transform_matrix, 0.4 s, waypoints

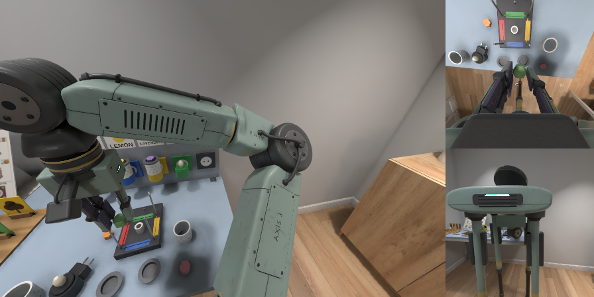R 499 121 222, 10 0 -99, -1 -100 0, 27. Base. Camera 242 -27 499, 82 -27 -51, -31 -95 0
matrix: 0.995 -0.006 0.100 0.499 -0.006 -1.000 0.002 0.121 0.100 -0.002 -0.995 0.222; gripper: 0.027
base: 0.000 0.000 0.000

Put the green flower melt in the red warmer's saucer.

matrix: 0.995 -0.008 0.098 0.499 -0.007 -1.000 -0.005 0.120 0.098 0.004 -0.995 0.222; gripper: 0.026
base: -0.012 0.067 -0.040
